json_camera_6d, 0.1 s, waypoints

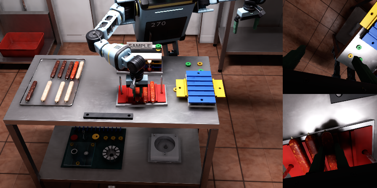R -20 3 1693, 2 72 69, -100 2 1, 23. L 562 -353 1712, 3 73 68, -96 22 -19, 110. Base. Camera 1228, -3 -73 -69
{"right": {"position": [-0.020, 0.003, 1.693], "rotation": [0.003, 0.693, -0.721, -1.000, 0.019, 0.013], "gripper": 0.023}, "left": {"position": [0.562, -0.353, 1.712], "rotation": [0.286, 0.647, -0.706, -0.958, 0.217, -0.189], "gripper": 0.110}, "base": [0.000, 0.000, 0.000]}

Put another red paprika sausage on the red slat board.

{"right": {"position": [-0.020, 0.012, 1.703], "rotation": [-0.004, 0.694, -0.720, -1.000, 0.014, 0.019], "gripper": 0.021}, "left": {"position": [0.562, -0.353, 1.712], "rotation": [0.286, 0.647, -0.707, -0.958, 0.217, -0.189], "gripper": 0.110}, "base": [0.000, 0.001, 0.001]}
